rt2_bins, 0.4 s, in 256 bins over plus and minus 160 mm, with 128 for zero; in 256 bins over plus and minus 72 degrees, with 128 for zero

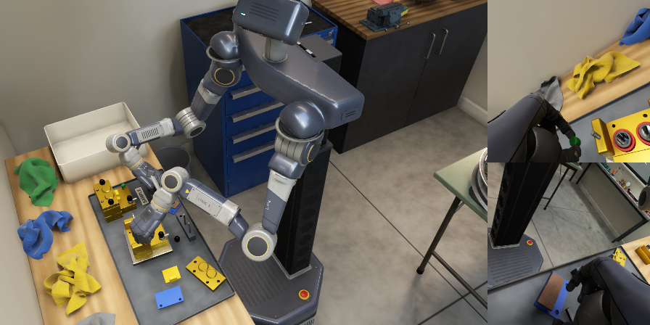R 400 -159 68, 0 0 -100, -59 81 0, 28, tips 15 17 125, 15 76 126, 6 44 74, -10 40 66, -21 39 60. L 518 64 135, 6 1 -100, -98 -17 -6, 2, tips 15 -33 124, 16 -57 126, 7 -44 68, -10 -42 60, -21 -40 54. Base. Camera 638 915 1272, -34 -62 -71, -88 48 0

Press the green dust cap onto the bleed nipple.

0 128 128 128 128 128 128 183 128 128 128 128 128 128 128 128 128 128 128 128 128 128 128 93 68 121 128 128 81 255 128 128 128 128 129 127 128 127 127 128 128 127 128 128 128 128 128 128
